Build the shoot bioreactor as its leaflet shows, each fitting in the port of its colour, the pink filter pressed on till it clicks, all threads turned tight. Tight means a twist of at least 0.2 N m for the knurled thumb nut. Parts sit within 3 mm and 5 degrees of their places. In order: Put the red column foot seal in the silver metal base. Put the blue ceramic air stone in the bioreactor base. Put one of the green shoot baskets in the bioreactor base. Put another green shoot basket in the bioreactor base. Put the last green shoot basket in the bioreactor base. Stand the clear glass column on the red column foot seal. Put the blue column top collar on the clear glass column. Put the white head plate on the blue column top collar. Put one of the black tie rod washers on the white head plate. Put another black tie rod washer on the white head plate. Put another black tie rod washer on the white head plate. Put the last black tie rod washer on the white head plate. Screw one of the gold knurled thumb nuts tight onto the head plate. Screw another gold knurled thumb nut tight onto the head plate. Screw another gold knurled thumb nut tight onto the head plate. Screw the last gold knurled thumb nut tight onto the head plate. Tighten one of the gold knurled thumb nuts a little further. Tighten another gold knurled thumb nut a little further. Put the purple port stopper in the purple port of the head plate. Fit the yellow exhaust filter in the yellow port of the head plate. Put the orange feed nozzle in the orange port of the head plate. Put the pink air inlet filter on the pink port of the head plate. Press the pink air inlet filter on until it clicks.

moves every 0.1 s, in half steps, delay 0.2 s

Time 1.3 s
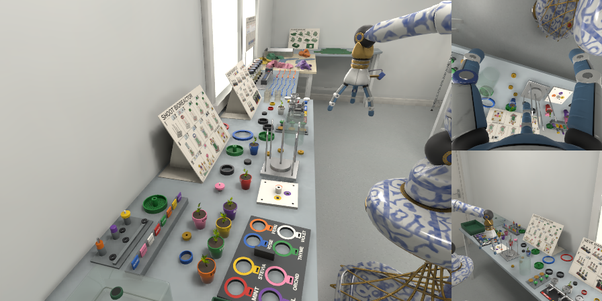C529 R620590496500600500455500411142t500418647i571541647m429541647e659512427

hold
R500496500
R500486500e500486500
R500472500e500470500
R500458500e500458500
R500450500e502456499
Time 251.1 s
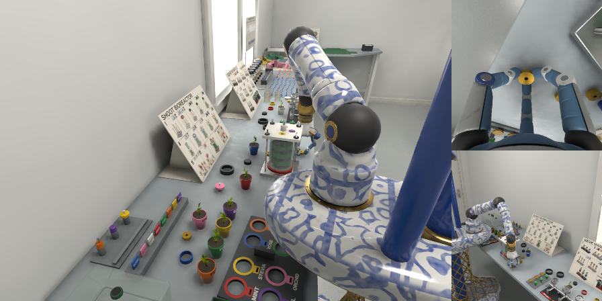C529 R582646512500600501401500517021t500480646i516509646m485508646e554526461

hold
R499474498
R499442498
R500404500e487446468
R500382500e485438460
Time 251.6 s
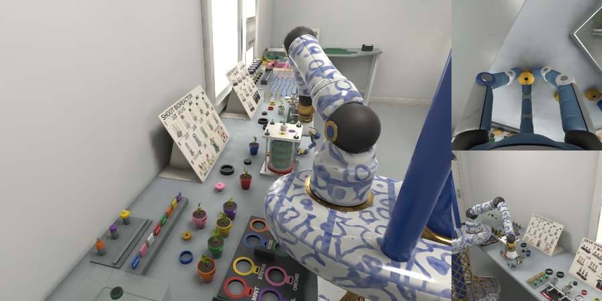C529 R582643511500600500401500517021t500480646i516509646m485508646e553522459

R499372498500498500500e490434453
R499370494500494500500e496434450
R497370486497488499500
R491374475497482499500
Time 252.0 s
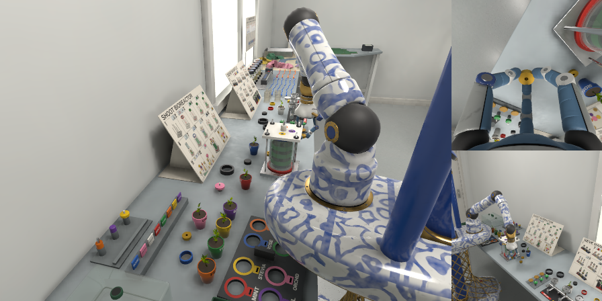C529 R582619511500600501401500516021t500480646i516509646m485508646e551509450

R480388451499466498500
R471404429500448500500
R461428407498432501500
R454452395497422499500
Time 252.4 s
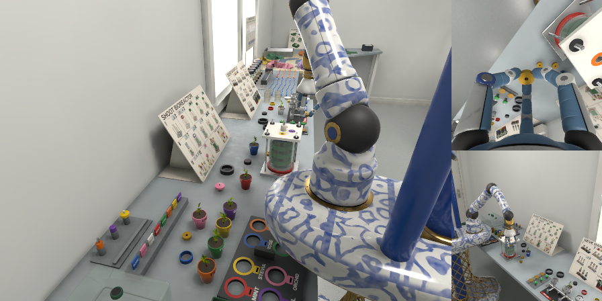C529 R579595504500600501400500497021t500480646i516509646m485508646e552494433

R451474388499418498500
R451486388497416499500
R452494390497418499500
R456500399498424501500
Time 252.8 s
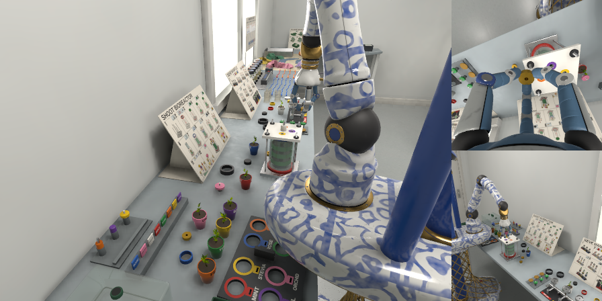C529 R569586482500600501416500446021t500480646i516509646m485508646e558481411

R468514424498444501500
R480526454497466499500
R490522482497484499500
hold
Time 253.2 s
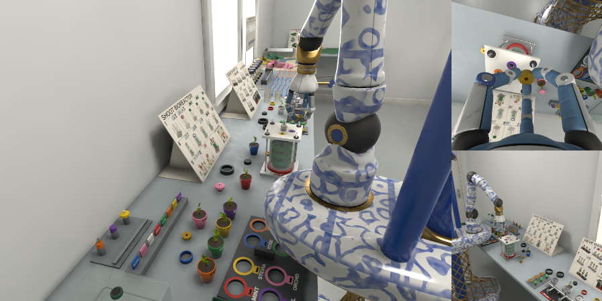C529 R562588464499600501449500414021t500481646i516509646m485509646e564478398

hold
hold
R497516499500502500500
R495528498
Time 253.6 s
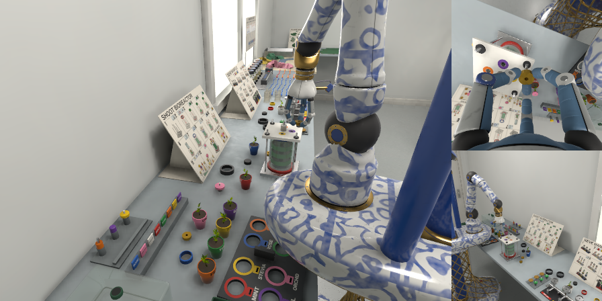C529 R561590463500600500453500412021t500481646i516509646m485509646e563478399

R495528498
R498518501
R500512500
R500508500
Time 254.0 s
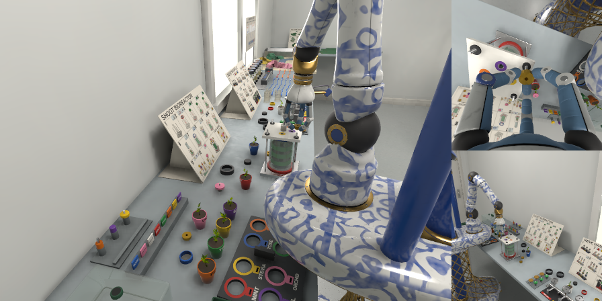C529 R560595463500600500452500412021t500481646i516509646m485509646e561479402

hold
hold
hold
R502500499502500499500
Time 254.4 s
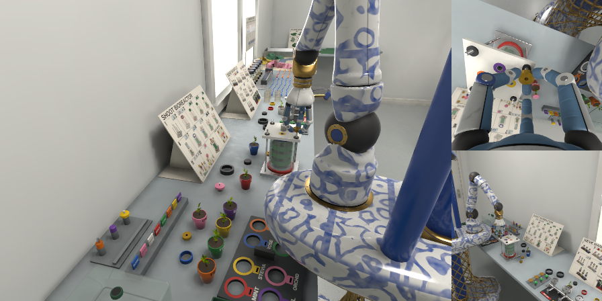C529 R560596463500600500452500412021t500481646i516509646m485509646e561479403

R502504499
R500506500
R500506500
R500506500
R500506500
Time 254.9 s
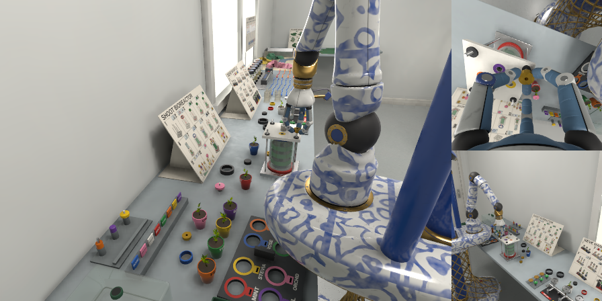C529 R560597463500600500452500412021t500481646i516509646m485508646e560479403

R500506500
R500506500
R500506500
R500506500i487490493m514492492
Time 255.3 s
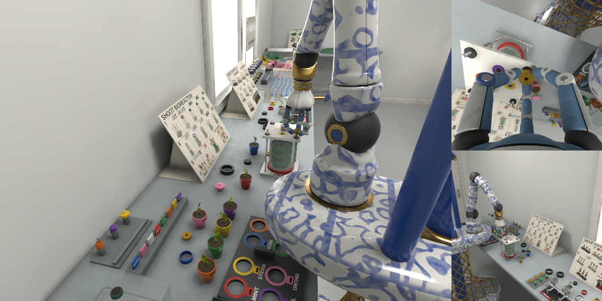C529 R560598463500600500452500412021t500481646i516509646m485508646e560479404

R500506500
R500506500
R500504500
hold
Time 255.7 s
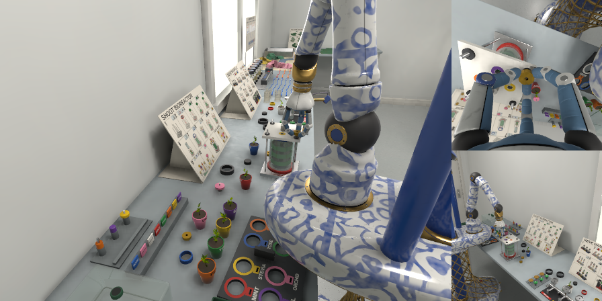C529 R560600463500600500452500412021t500480646i517509646m486509646e559480405

hold
R502502499500544500500i487492493m513492493
R503502501500588500500
R503500501500610500500t500511495i487493494m512492493
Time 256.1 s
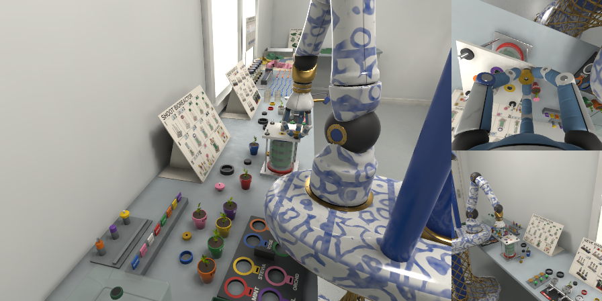C529 R560600463500600500452500412021t500480646i517509646m486509646e559480406

R502500499500612500500i488493494e484502500
R502500499501612502500t500510495
R502500499501612502500
R502500499498612501500
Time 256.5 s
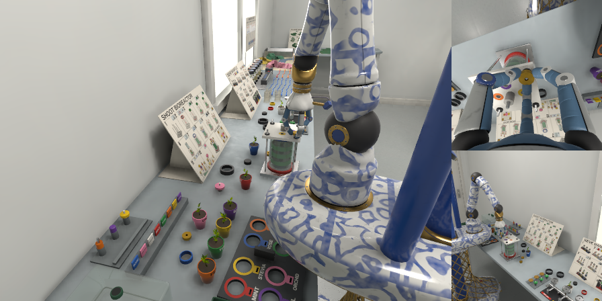C529 R560600463500600501404501472021t500481646i516509646m485509646e556480405

R502500499498612501500
R502500499500612500500
R502500499500612500500
R502500499500610500500e475504500
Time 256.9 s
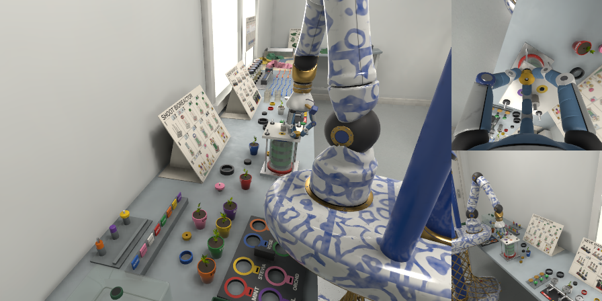C529 R561600463500600501413500550021t500481646i516509646m485509646e554480405

R499500498501610502500
R499500498501610502500
R499500498499604503500
R499500498498568501500
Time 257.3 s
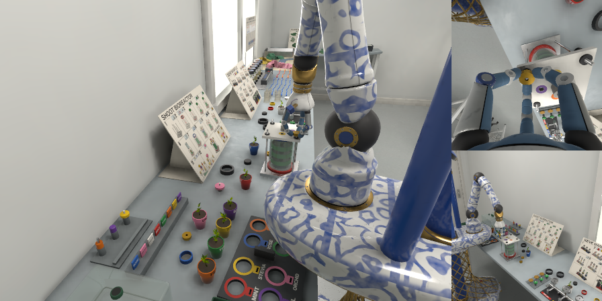C529 R561600463500600501475499597021t500481645i517509646m485509646e549481405

hold
R499498498500504500500
hold
hold
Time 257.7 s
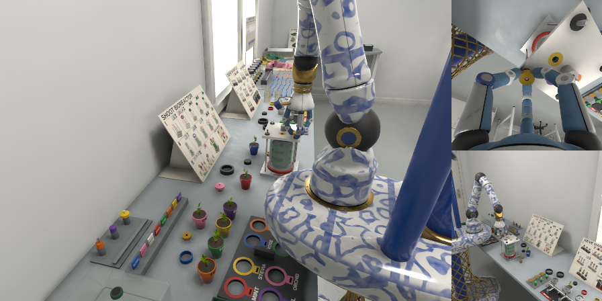C529 R561600463500600500515500599021t500481645i517509646m485509646e547482405

R499500498500542500500m511491494e477506499
R499500498500586500500
R496500497500608500500
R499500498501610502500
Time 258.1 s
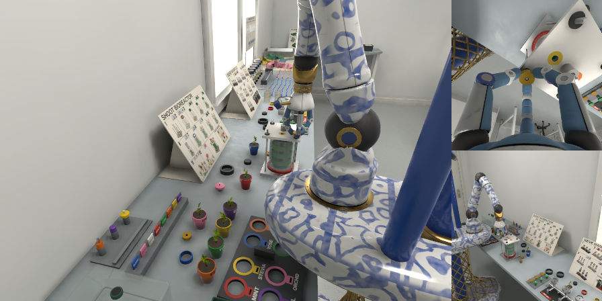C529 R561600463500600501534499594021t500481645i517509646m485509646e543483405

R499500498501610502500t500509496m512491493e444524501
R496500497499612503500
R496500497498612501500
R499502498500610500500
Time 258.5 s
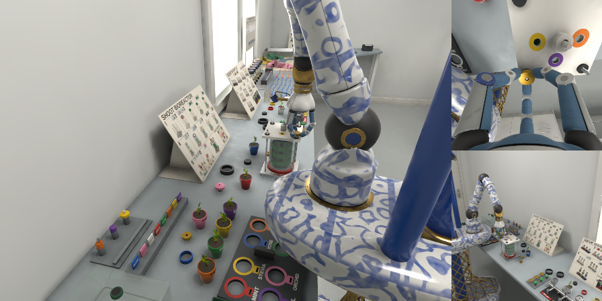C529 R561600463500600501586499551021t500481645i517510646m485509646e535486405

R497502499500610500500
R499502498501610502500i487493494
R499502498499610503500
R499502498498610501500e440552512
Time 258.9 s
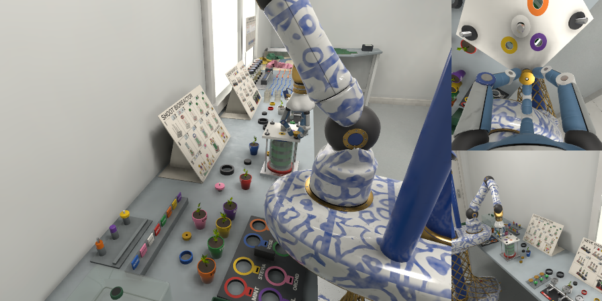C529 R561600462501600501596500473021t500481645i517509646m486509646e522493406

R499504498498610501500i486494493m510492494
R499504498500604500500
R501504497500568500500
hold
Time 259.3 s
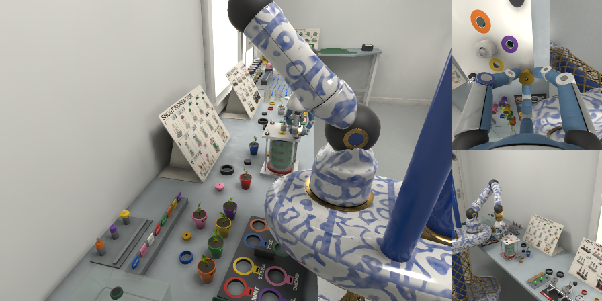C529 R561600462500600501549500413021t500480646i517509646m486508645e511503408

hold
R499502498
R500500500500500500500i488494495m511494495
hold
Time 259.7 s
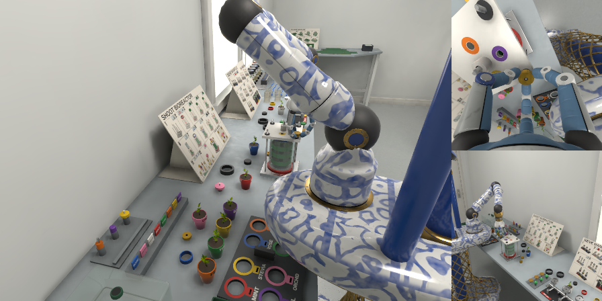C529 R561600462500600501520501402021t500480646i516509645m485508645e507507409

hold
hold
R500500500500500500500
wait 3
Ri488494494
Rt500505498i494497497m505497497
Rt500499500i500500501m500500501
Ri501500500m499500500
Rt500498500i501501500m499501500
Ri501501500m499501500
Ri501501500m499501500
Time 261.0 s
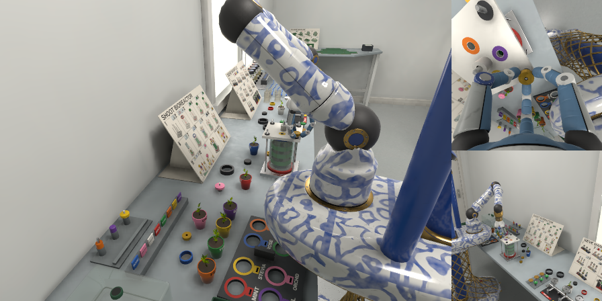C529 R561600462500600501520501402025t500478646i518510646m484509646e507507409

hold
Rt500501500
R500500500500470500500t500500501i501501500m497502500
R501498502500424500500
R501498502500394500500t500499500i501501500
R501498502499384498500
R500500500499382498500t500499500i501500500
